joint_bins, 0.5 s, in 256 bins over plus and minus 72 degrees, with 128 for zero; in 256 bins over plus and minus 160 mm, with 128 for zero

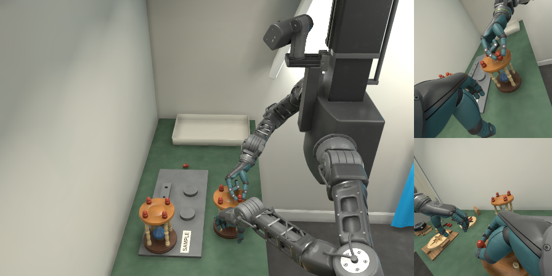R joints 19 43 -60 136 23 -43 81, 320 61 197, -19 76 -62, 97 26 1, 5, tips 16 33 124, 16 61 125, 7 45 63, -10 43 55. L joints 1 85 -24 139 71 -42 -4, 347 218 176, 0 -1 -100, -57 82 -1, 66, tips 15 -7 124, 21 -87 126, 4 -88 125, -12 -88 122. Torso joints 457. Base. Camera 373 1136 1184, 5 -83 -56, -100 -5 -1

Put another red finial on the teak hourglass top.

126 128 127 125 126 131 127 0 127 129 128 128 128 128 128 128 128 128 128 128 128 128 128 128 128 128 128 176 128 128 128 128 128 128 128 128 128 128 128 128 128 128 128 128
